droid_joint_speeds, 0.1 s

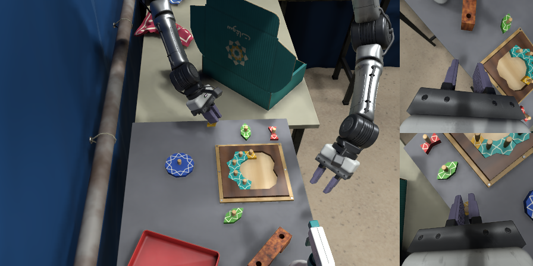R joints -35 6 -17 102 34 -41 115, 172 -75 73, 32 55 -77, 86 -50 0, 12. L joints 8 26 -28 81 52 -44 140, 484 201 123, 42 -48 -77, -75 -66 0, 32. Torso joints 745. Base. Camera 1063 -152 997, -66 2 -75, 3 100 0

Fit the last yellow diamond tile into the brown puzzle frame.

[0.31, -0.26, 0.01, 0.03, -0.30, -0.39, 0.21, 1.00, -0.01, 0.00, 0.00, 0.00, -0.01, 0.00, 0.00, 0.66, 0.001, 0.000, 0.000, 0.00]
